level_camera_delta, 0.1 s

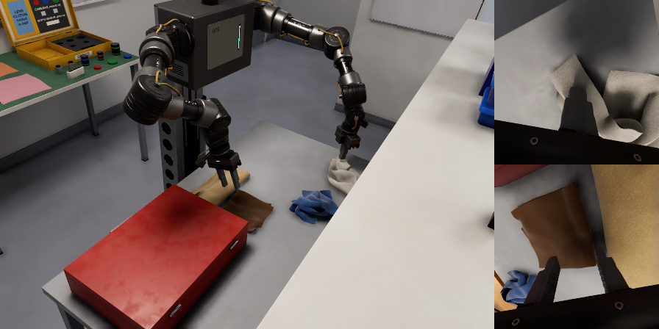R 0 846 1005, 30 94 -14, -76 33 56, 47. L 461 898 1287, 0 100 1, 34 1 -94, 0. Base. Camera 941, 4 60 80, 100 -7 0

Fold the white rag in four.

R516476509510502502500 L500512500500503500501
